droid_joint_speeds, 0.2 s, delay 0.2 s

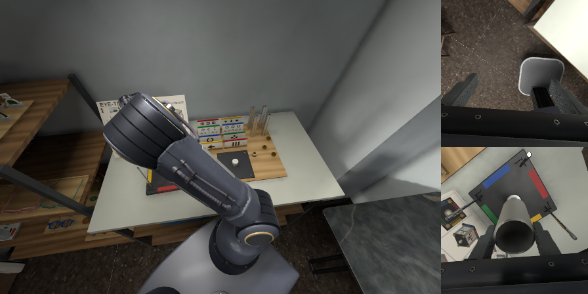R joints -48 52 -59 85 25 65 142, 517 -132 1049, 0 0 -100, -48 88 0, 55. L joints 5 9 -1 90 -20 79 -2, 423 332 1173, 0 0 -100, 0 -100 0, 110. Torso joints 594. Base. Head -42 52. Camera 29 -49 1601, 46 -41 -79, -67 -74 0

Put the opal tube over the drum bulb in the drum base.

[0.14, 0.17, 0.14, 0.10, 0.12, -0.28, -0.09, 0.59, 0.00, 0.00, 0.00, 0.00, 0.00, 0.00, 0.00, 0.00, 0.000, 0.000, 0.000, 0.00, 0.00, 0.00]
